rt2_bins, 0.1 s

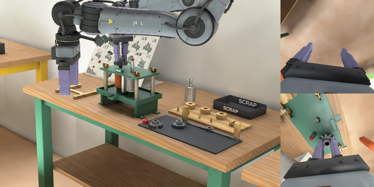R 472 -542 225, 0 -1 -100, 81 58 0, 25. L 536 139 293, 0 0 -100, 0 100 0, 94. Camera 230 1414 673, 8 -95 -29, -100 -9 2

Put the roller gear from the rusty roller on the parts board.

0 124 134 144 129 127 130 218 128 128 128 128 128 128 0
